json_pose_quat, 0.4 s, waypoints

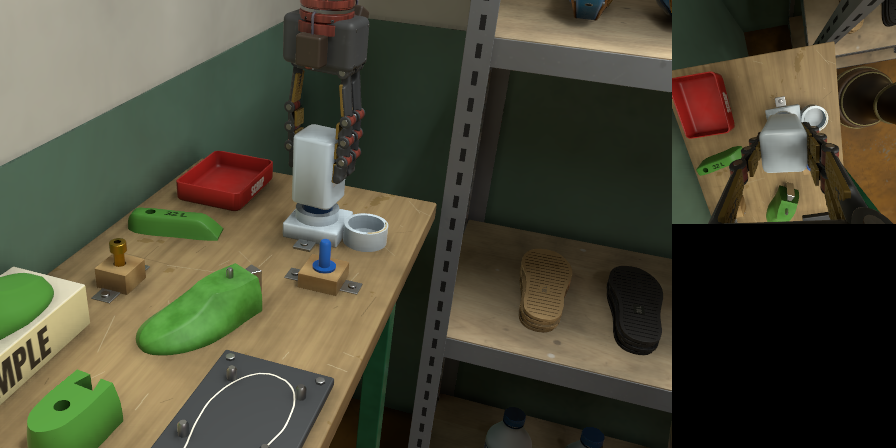R 571 -363 108, 0 1 -100, -87 50 0, 55. Camera 633 477 465, -9 -88 -47, -100 7 6
{"arm": {"position": [0.571, -0.363, 0.108], "rotation": [0.002, -0.502, 0.865, 0.002], "gripper": 0.055}}

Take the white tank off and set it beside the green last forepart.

{"arm": {"position": [0.568, -0.364, 0.113], "rotation": [0.000, -0.633, 0.774, -0.003], "gripper": 0.042}}
